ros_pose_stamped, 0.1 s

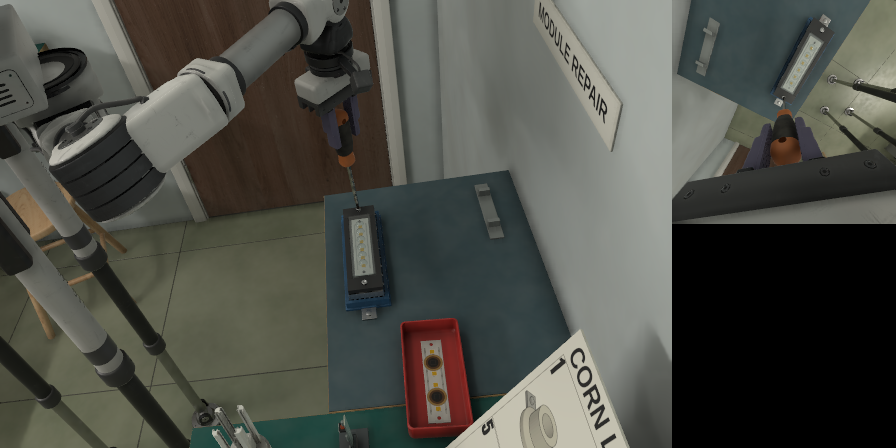R 615 -165 212, 0 0 -100, -95 -32 0, 31. Camera 358 -880 759, 20 69 -70, 89 -43 -16
pose: {position: {x: 0.6153, y: -0.1654, z: 0.2119}, orientation: {x: -0.812, y: 0.584, z: 0.001, w: 0.002}}
gripper: {position: 0.0314}

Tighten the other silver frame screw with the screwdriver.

pose: {position: {x: 0.6163, y: -0.1653, z: 0.2089}, orientation: {x: -0.777, y: 0.629, z: 0.001, w: 0.002}}
gripper: {position: 0.0218}
